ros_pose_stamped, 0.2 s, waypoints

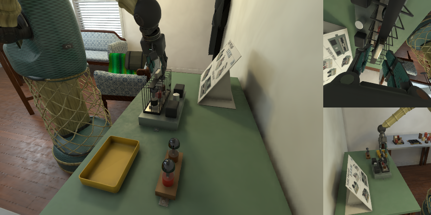R 807 62 220, -16 44 -88, -94 -34 0, 42. Camera 1201 -476 440, -48 69 -54, 82 57 0
pose: {position: {x: 0.8073, y: 0.0616, z: 0.2200}, orientation: {x: -0.794, y: 0.557, z: 0.201, w: 0.139}}
gripper: {position: 0.0421}

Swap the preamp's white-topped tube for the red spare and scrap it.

pose: {position: {x: 0.8075, y: 0.0614, z: 0.2058}, orientation: {x: -0.797, y: 0.553, z: 0.198, w: 0.140}}
